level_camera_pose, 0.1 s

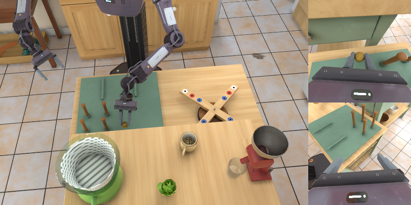R -596 1079 981, 55 71 -45, -58 -6 -81, 110. L -190 1166 692, -9 67 -74, -99 2 14, 30. Camera 1268, -3 82 58, 100 3 0
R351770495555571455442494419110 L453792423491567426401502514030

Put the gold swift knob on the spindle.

L464790425504566425400504498000
